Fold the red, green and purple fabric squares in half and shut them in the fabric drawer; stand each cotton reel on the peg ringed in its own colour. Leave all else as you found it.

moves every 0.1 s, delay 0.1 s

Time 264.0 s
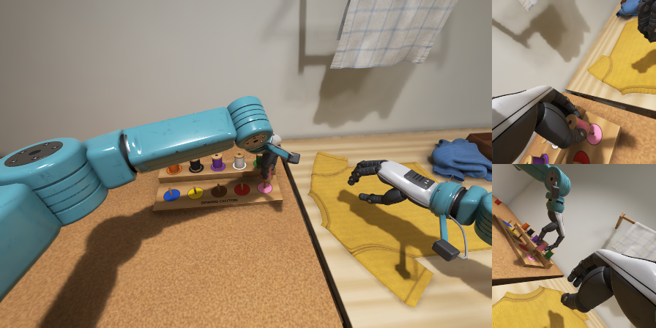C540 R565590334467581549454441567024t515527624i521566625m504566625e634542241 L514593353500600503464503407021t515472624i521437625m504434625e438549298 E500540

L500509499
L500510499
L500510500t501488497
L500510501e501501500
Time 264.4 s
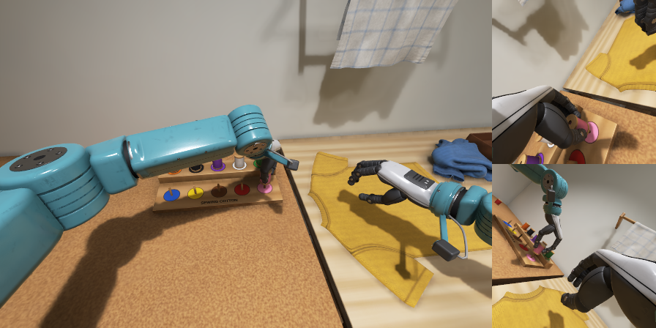C540 R565590334467581549454441567024t515527624i521566625m504566625e634542241 L514597353500600503464503407021t515472624i521437625m504434625e438552298 E500540

L500510500
L500510500
L500510500
L500508500
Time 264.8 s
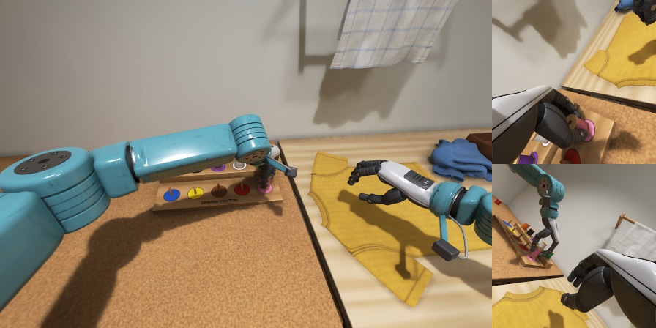C540 R565590334467581549454441567024t515527624i521566625m504566625e634542241 L514602353500600503464503407021t515472624i521437625m504434625e438553297 E500540

L500505500
L500503500
hold
hold
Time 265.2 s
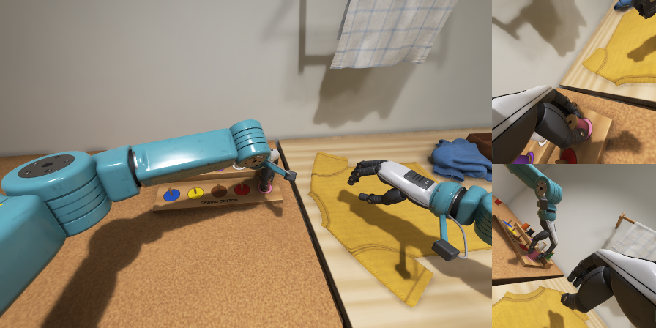C540 R565590334467581549454441567024t515527624i521566625m504566625e634542241 L514603353500600503464503407021t515472624i521437625m504434625e438554297 E500540

hold
Lt501494499i499503499m500503499
Lt500501500i500501500m500501500
Li500499500m500499500
Lt500501500i500498500m500498500
Lt500501500i500497500m500497500
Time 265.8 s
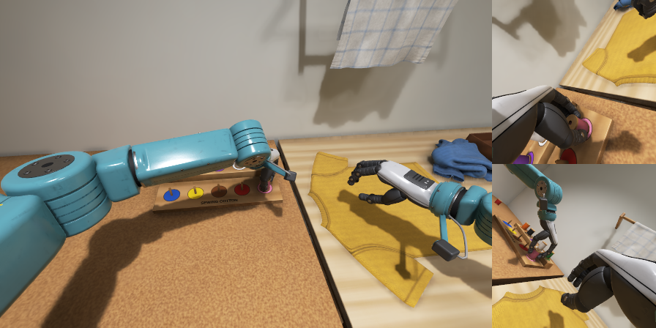C540 R565590334467581549454441567024t515527624i521566625m504566625e634542241 L514603353500600503464503407024t515474624i521436625m504433625e438554297 E500540

Lt500502500i500497500m500497500
Lt500509500i500490500m500492500
Li500490500m500492500
hold
